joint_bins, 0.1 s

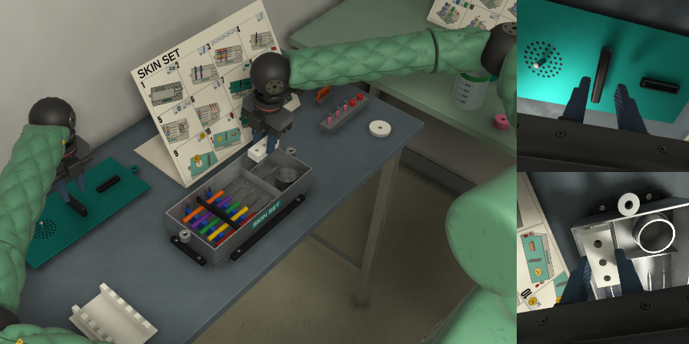R joints 91 43 -93 105 86 -84 142, 783 -153 97, 7 1 -100, -98 -19 -7, 31. L joints 83 38 -85 78 -96 89 -130, 939 258 65, 0 0 -100, 18 -98 0, 32. Torso joints 647. Camera -65 519 1099, 56 -43 -71, -60 -80 1

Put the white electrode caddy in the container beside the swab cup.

127 128 128 128 127 129 128 59 128 128 128 128 128 128 128 74 128
